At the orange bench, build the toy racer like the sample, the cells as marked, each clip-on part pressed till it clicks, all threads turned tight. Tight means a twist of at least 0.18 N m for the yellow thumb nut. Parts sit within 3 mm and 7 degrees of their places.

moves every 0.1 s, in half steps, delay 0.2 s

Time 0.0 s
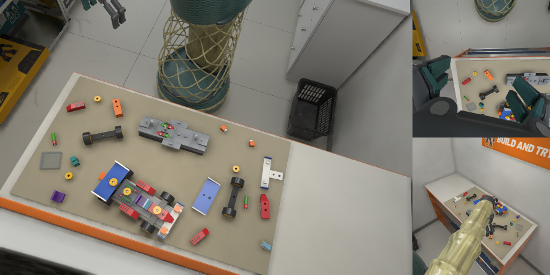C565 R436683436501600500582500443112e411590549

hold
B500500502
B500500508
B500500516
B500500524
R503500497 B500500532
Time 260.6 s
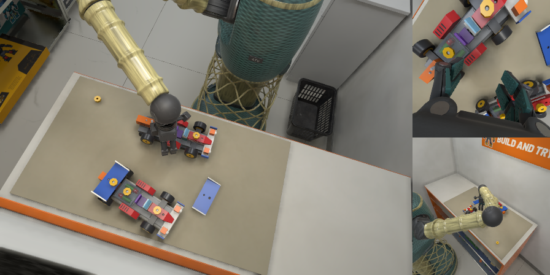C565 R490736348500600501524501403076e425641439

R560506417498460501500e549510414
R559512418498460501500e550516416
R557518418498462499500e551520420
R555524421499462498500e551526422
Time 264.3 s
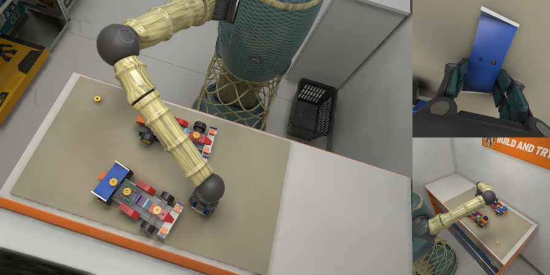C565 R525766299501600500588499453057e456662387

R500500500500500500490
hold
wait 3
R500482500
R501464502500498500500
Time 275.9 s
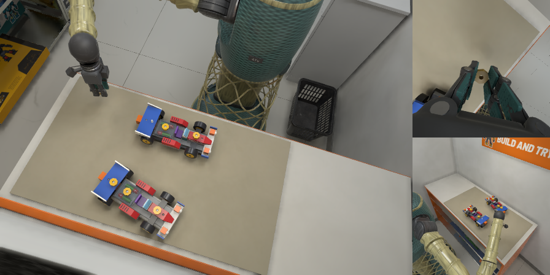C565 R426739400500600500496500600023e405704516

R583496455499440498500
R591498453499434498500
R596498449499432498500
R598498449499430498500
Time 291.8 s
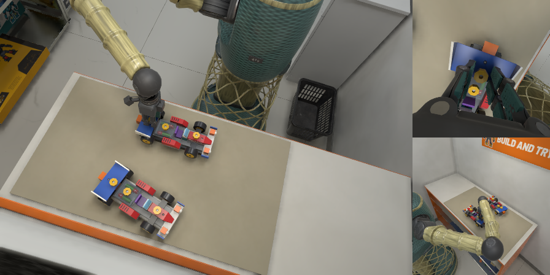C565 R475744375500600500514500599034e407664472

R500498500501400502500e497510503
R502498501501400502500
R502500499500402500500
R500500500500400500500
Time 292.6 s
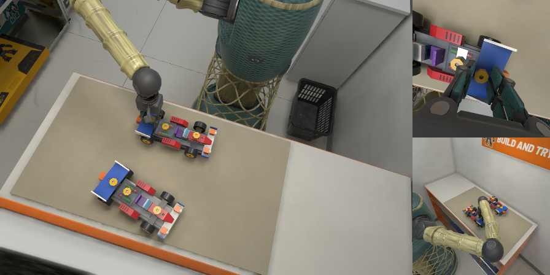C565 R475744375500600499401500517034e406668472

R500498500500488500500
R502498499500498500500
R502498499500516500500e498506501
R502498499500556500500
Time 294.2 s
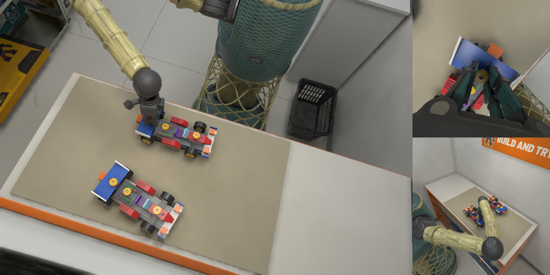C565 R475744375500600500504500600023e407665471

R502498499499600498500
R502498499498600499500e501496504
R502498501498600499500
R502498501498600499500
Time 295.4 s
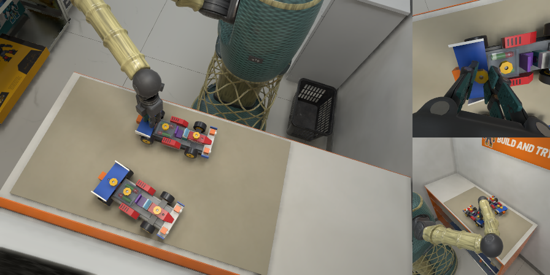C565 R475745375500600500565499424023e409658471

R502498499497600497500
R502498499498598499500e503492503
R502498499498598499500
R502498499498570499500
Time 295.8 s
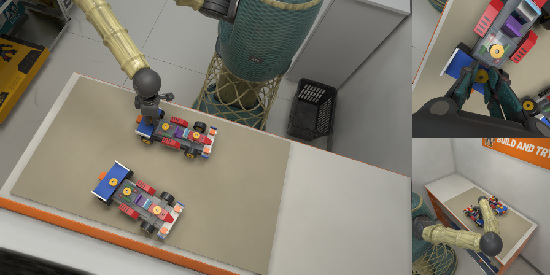C565 R475745375500600499503499400023e410655471

R502498499498530501500
hold
hold
R502498499498500501511
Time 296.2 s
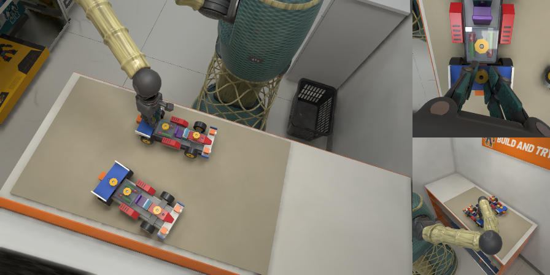C565 R475745375500600499446500416023e411653471

hold
hold
hold
R501500502500498500500
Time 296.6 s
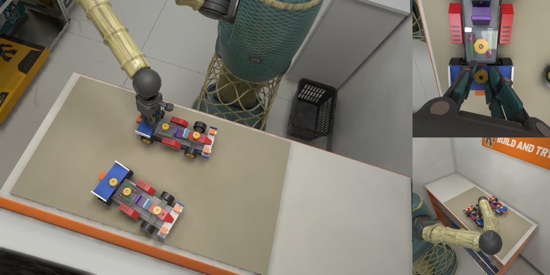C565 R475745374501600499445499416028e411653471

R501500502500468500500e495512503
R502498499500428500500
R502500499501406502500e494516500
R502500499501400502500
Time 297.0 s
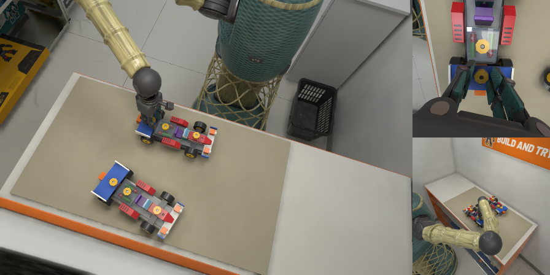C565 R475745375501600498454499411034e410654472

R500500500501400502500e494516502
R500498500501400502500
R502498499500400500500e494514502
R502500499500400500500
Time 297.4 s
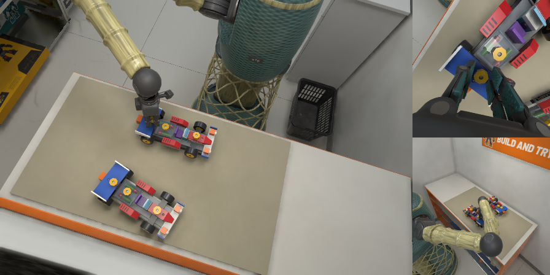C565 R475745375501600499526499403034e409657472

R500500500501400502500e496514499
R502500499501400502500
R502500499501398502500
R502498499499398502500e496512501
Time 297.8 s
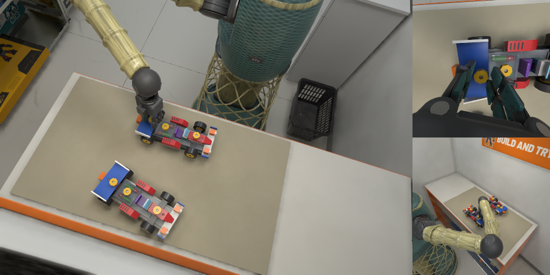C565 R475745375501600499586499448034e408660472

R502498501501400502500
R501500502501402502500e496512501
R500500500500400500500
R500500500500400500500
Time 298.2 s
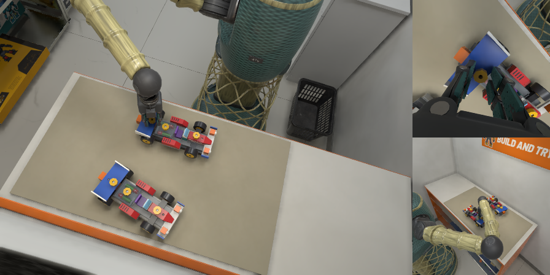C565 R475745375501600499599500514034e407662472

R500500500501400502500e496512499
R502500499501400502500
R502500499500400500500
R502498499501398502500e496510501
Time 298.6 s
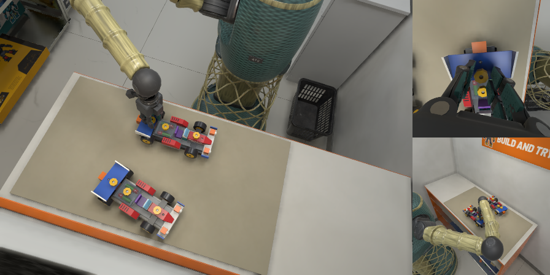C565 R475745375500600499554500584034e407664472

R502498501499400502500
R502500499500400500500
R500500500501400502500
R500500500501400502500e496510501
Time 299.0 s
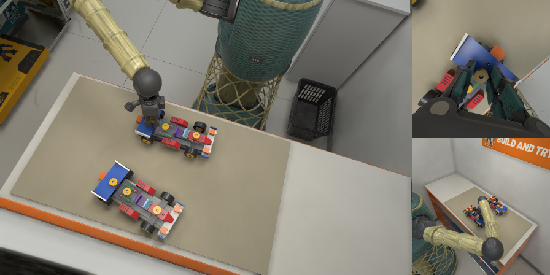C565 R475745375500600499480501598034e406666472

R502498499501400502500
R500500500500398500500
R500500500500400500500e497512505
R502498499498400501500
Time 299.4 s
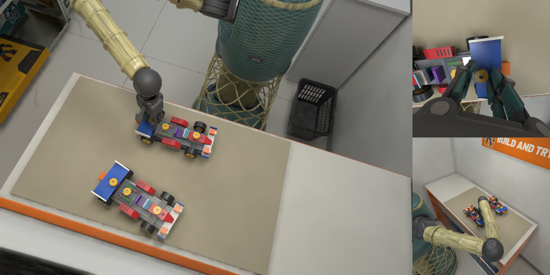C565 R475745375500600499418500557034e406667472

R502498499499410502466
R502498499501446502500
hold
hold
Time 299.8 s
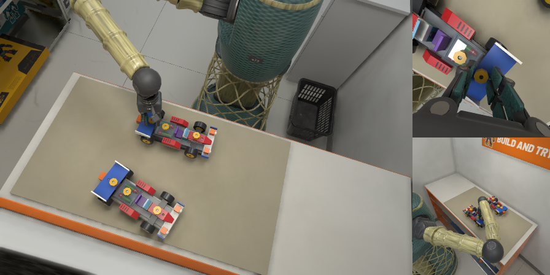C565 R475745375501600498400501494033e405669472

R502500499500510500500
R502500499500546500500e498502501
R502500499499584498500
R502500499499600498500
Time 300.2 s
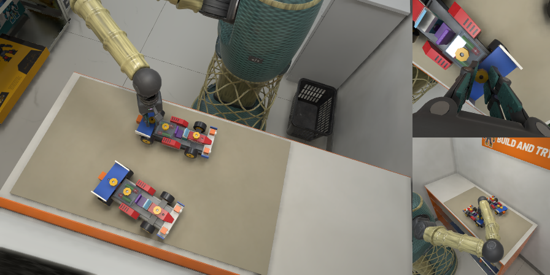C565 R475745375500600499402500482023e406669472

R502500499499600498500e500496500
R502500499499600498500
R502500499499600496500
R502500499497600497500e500500506
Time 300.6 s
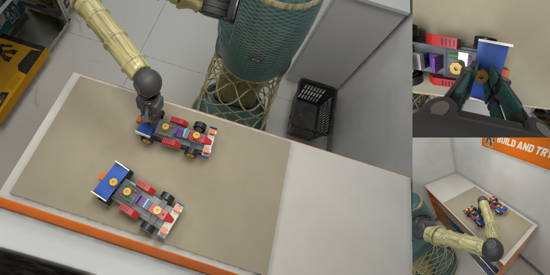C565 R475745375499600499413500549023e406667472

R502500499498600499500
R502500499498600499500
R502500499498600499500e499498504
R502500499498600499500
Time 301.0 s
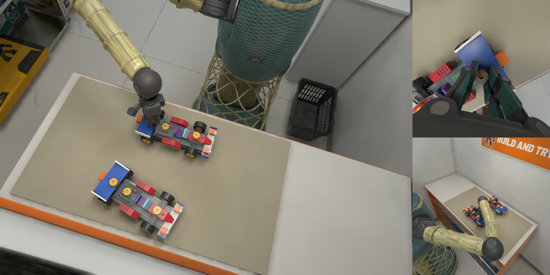C565 R475745375500600500471500596023e406666471

R502500501497600497500
R502500501498600499500e502494506
R502500501499602498500
R502500499499600498500e501496502
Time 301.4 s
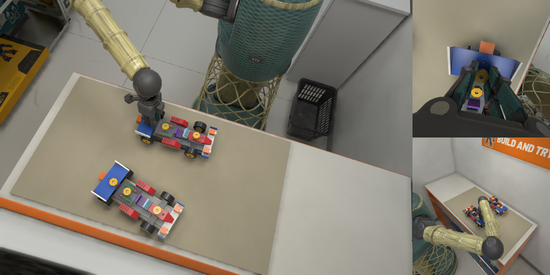C565 R475745375500600500545500589023e407664471

R502500499499600498500
R502500499499600498500
R502500499499600498500e501494504
R502500499499600498500
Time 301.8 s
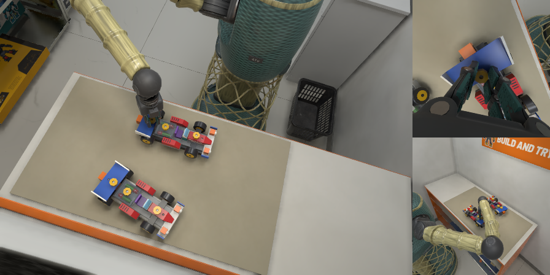C565 R475745375500600499595500532023e407662471

R502500501499600496500e501496504
R502500501497600497500
R502500501497600497500e502494506
R502500499499600496500
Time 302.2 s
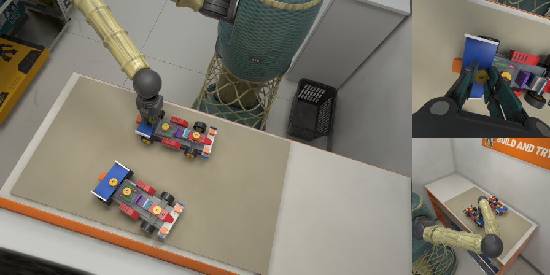C565 R475745375500600500594500466023e408660471

R502500499499600496500e503494503
R502500499499600498500
R502500499499600498500e502492501
R502500499499600498500
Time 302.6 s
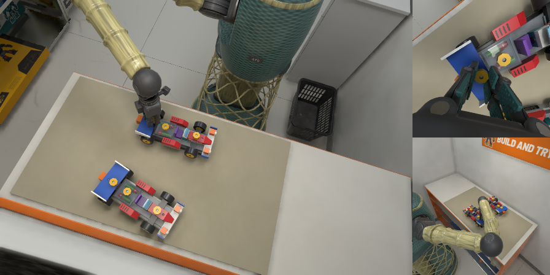C565 R475745375500600499535499406023e409657471

R502498499498600499500e503492503
R502498501498576499500
R502498499498536499500
hold
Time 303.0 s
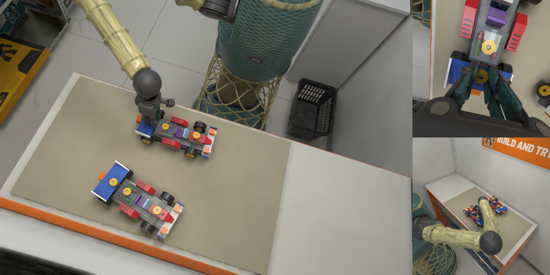C565 R475745375500600499460500408023e410654471

hold
R502498499498500499511
hold
hold
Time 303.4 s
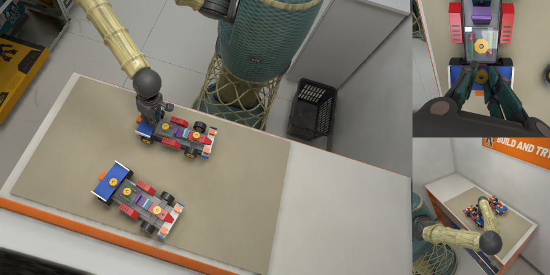C565 R475745375500600499446499416023e410654471

hold
R502500499500492500500
R501500502501456502500
R501500502501418502500e496512499
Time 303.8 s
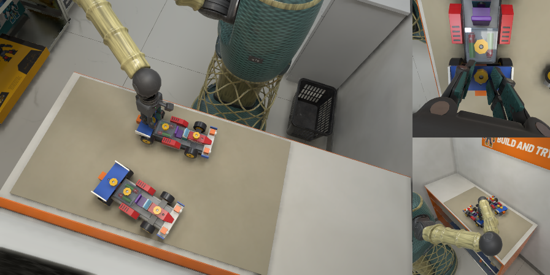C565 R475745374501600498446499416034e410654472

R502500499501402502500
R501500498501400502500e494516500
R502500499501398502500
R501500502500398500500e495514503
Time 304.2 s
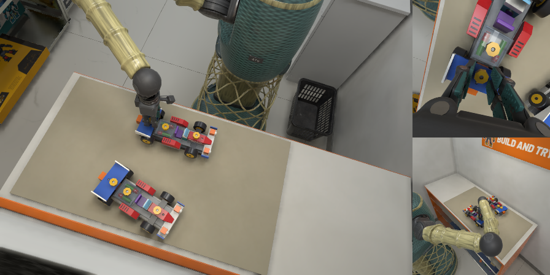C565 R475745375501600499495499400034e410656472

R501498502500398500500e494516502
R500500500501400502500
R501500498501398502500e496510499
R502498499501400502500
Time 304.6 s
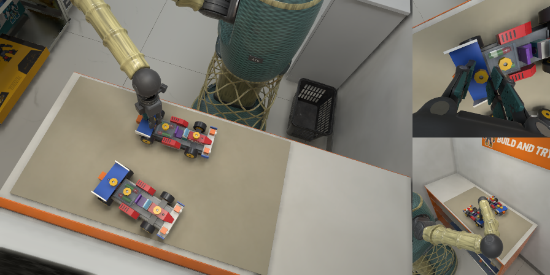C565 R475745375501600499559498419034e408659472

R502498501501400502500e494514502
R502500499499398502500
R500502500500398500500
R500498500500400500500e498510501
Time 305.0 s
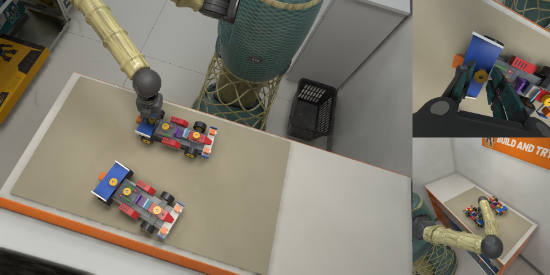C565 R475745375501600499600499493034e407661472

R502498499501398502500
R502500501501398502500e498510499
R502500499501398502500
R500500500498400501500
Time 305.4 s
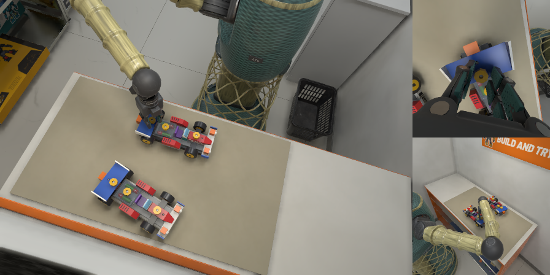C565 R475745375501600499576500565034e407663472

R500498500498398501500e497512503
R502498499501398502500
R502500499501398502500e498510499
R502500499501398502500
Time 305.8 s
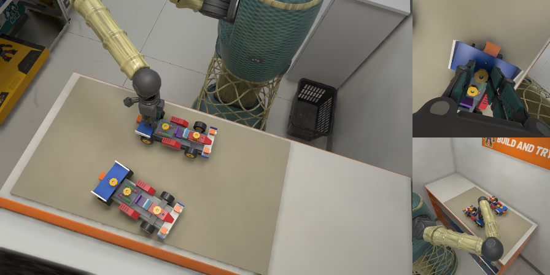C565 R475745375501600499508501600034e406666472

R501500502501398502500
R500500500501402502466e495510503
R502500499500434500500
R502500499500474500500
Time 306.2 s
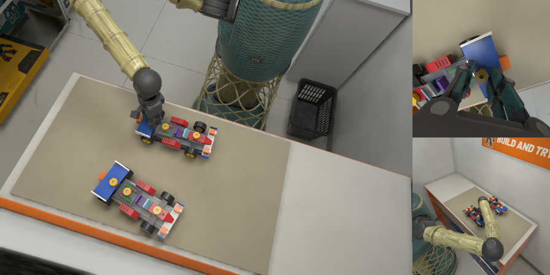C565 R475745375500600499435501576034e406667472

hold
R502498499500504500500
R502498499500536500500
R502498499499578498500
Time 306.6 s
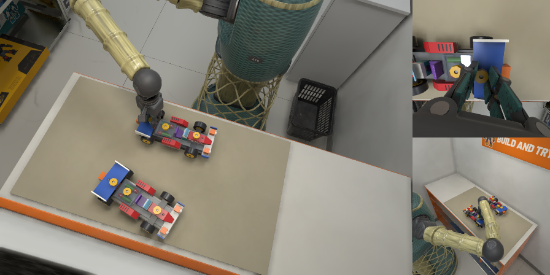C565 R475745375500600499416501554023e406668472

R502498499499598498500e501496502
R502498499499600498500
R502498499498602499500
R502498499498602499500e501496504
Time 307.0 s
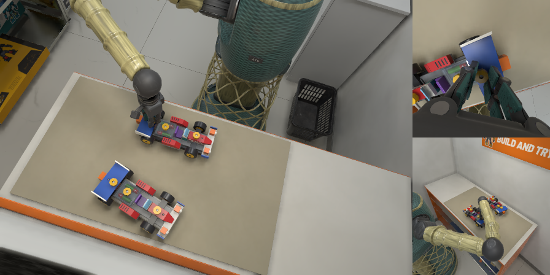C565 R475745375500600500451500587023e406667471

R502498499499602498500
R502498499499602498500
R502498499498604499500e501496504
R502498501499602498500
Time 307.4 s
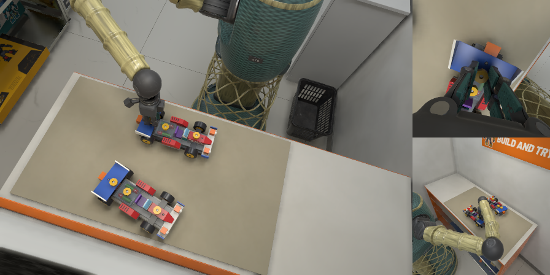C565 R475745374500600500526500597023e407665471

R502498501499602498500
R502498501499602498500e501496502
R502498501499604498500
R502498501499602498500
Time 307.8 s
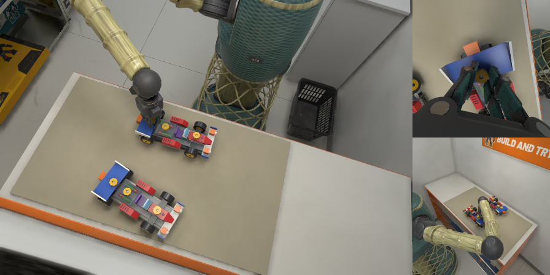C565 R475745374501600499587500550023e407662472

R502498501499602498500e502494501
R502498501499602498500
R502498501499598496500
R502498501499574496500e501498504
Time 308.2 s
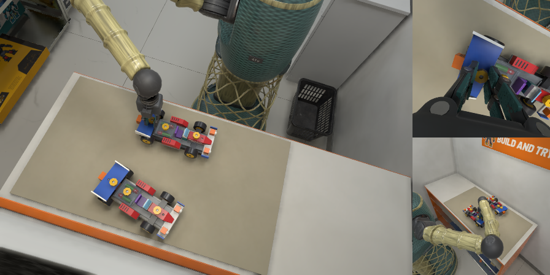C565 R475745374500600499596500474023e408661471

R502498501499550498500
R502498501499538498500
R502498499499536498500
R502498499499536498500
